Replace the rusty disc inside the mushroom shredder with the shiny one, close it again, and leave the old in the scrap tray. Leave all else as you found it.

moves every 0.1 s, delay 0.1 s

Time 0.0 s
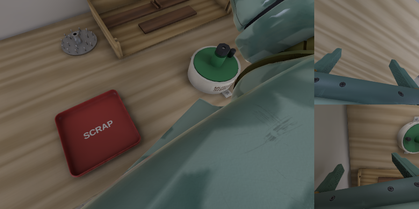C564 R581542354500600500430500429110e513504339 L359544246500600499430500429110e382514183 E455564

hold
B499502498
B495509493
R500499499 L500499499 B491517486
B487525479
B484532474
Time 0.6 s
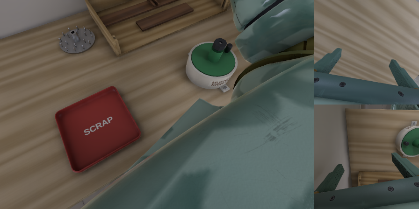C564 R581542354500600500430500429110e513504339 L359544246500600499430500429110e382514183 E455564

B481538469
B480541466
B479543465
B479543464
B479541466
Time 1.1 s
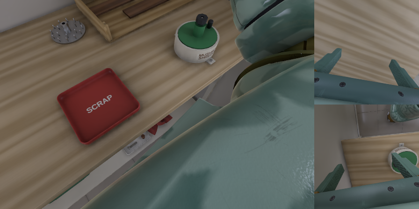C564 R581542354500600500430500429110e513504340 L359544246500600499430500429110e382514183 E455564

B480539468
B483534472
B487527477
B490519484
L501500502 B494511491
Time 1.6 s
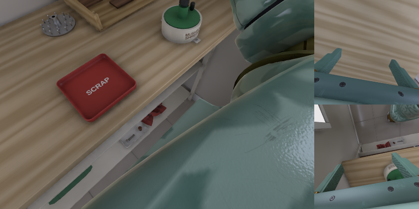C564 R581541354500600501430500429110e514504340 L359544246501600499430500429110e382514183 E455564

B498504496
B500500493
B500499484
B499499473
R502500499 B498499464
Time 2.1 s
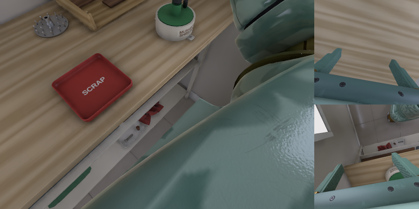C564 R581542354500600500430500429110e513504339 L359544246501600499429500429110e382514183 E455564

B498499455
B498499447
B498499440
B497499434
B497498430
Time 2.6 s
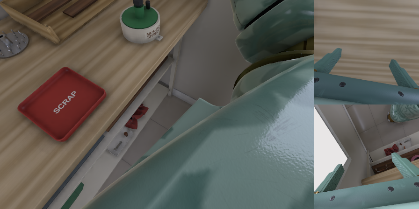C564 R582542354500600500430500429110e514504339 L359544246501600499430500429110e382514183 E455564

B497498425
B497498423
B496498421
B496498422
B497499422
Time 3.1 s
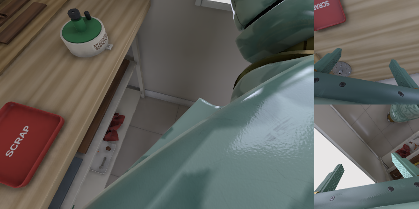C564 R582542354500600500430500429110e513504339 L359544246501600499430500429110e382514183 E455564

B497499424
B497498428
B497498433
B498499439
B498499446
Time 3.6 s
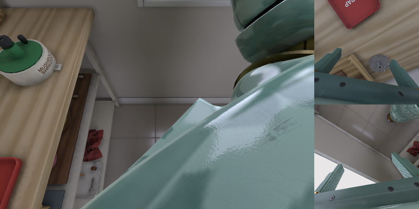C564 R582542354500600500430500429110e510504339 L359544246500600499430500429110e382514180 E455564

B498499454
B498499462
B499499472
B499500481
B500500491
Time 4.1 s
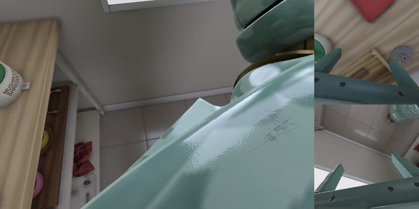C564 R581542354500600500430500429110e512504339 L359544246500600499430500429110e382514182 E455564

hold
hold
hold
hold
E503499
E518493
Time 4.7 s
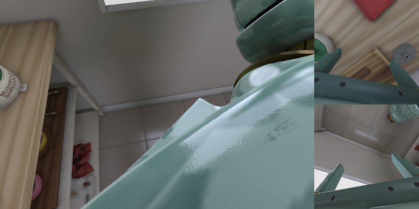C564 R582542354500600500429500429110e514504339 L359544247500600499429500429110e382514183 E455564

E545483
E577471
E607459
E631450
E647444
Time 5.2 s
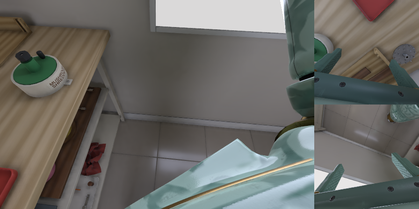C555 R625545306500600500406500465110e556507321 L377547301500600499406500465110e372517234 E479555

E655441
E653442
E642446
E621454
E591465
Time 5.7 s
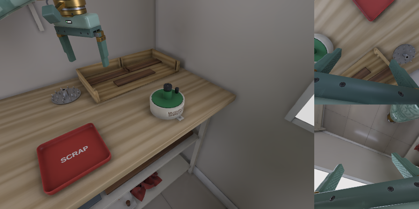C537 R640551189500600500410500543110e603513248 L464553363500600499410500543110e412523320 E525537

E558478
hold
hold
hold
hold
